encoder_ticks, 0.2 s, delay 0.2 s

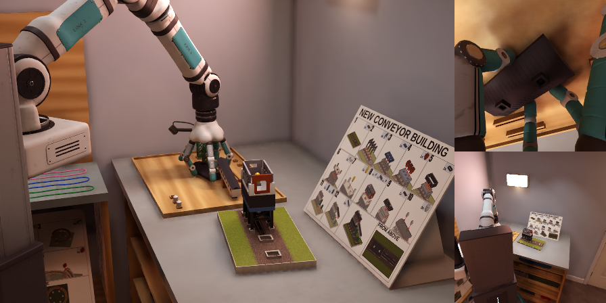R joints 11 51 91 0 38 20, 631 -112 22, 0 0 -100, 86 -51 0, 62, tips 0 -42 146, 108 -35 133, 20 28 146, -24 33 146, -110 -36 131. Torso joints 763. Base. Camera -912 -1141 661, 81 50 -30, 52 -85 -2
2175,2633,3080,2045,2477,2276,62,0,-42,146,108,-35,133,20,28,146,-24,33,146,-110,-36,131,763,0,0,2048

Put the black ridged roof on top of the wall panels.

2175,2614,3086,2046,2490,2276,47,0,-36,145,101,-33,139,18,24,145,-23,31,146,-101,-33,138,763,0,0,2048
